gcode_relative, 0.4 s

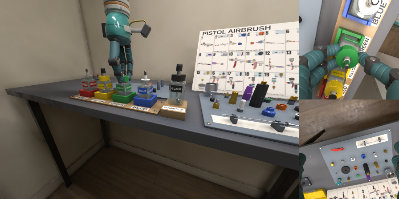R 352 -119 260, 0 0 -100, 0 100 0, 126, tips 0 -75 146, 12 74 147, -12 74 147. L 374 291 82, -1 0 -100, -88 -48 1, 23, tips 0 19 145, 12 -20 146, -12 -21 146. Base. Head 34 20. Camera 169 53 121, 77 53 -35, 56 -83 0

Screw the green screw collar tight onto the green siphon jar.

T2 G91 G1 X-0.7 Y2.5 Z-0.4 A-0.4 B-0.1 C-50.4 S8.1
